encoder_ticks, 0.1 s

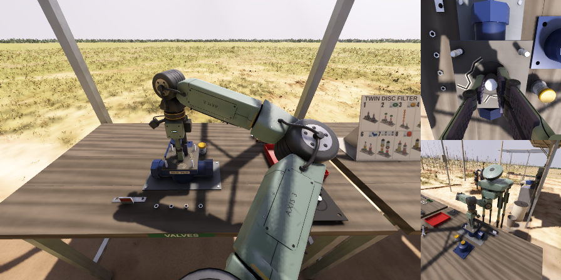R joints 44 110 -69 106 -64 103 -21, 643 104 121, 0 0 -100, 100 0 0, 19. Torso joints 558. Base. Camera 244 -1 464, 81 -1 -58, -1 -100 0
2549,3301,1260,3258,1316,3220,1811,19,558,0,0,2048

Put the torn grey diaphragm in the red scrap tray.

2548,3303,1263,3255,1318,3222,1810,0,558,0,0,2048
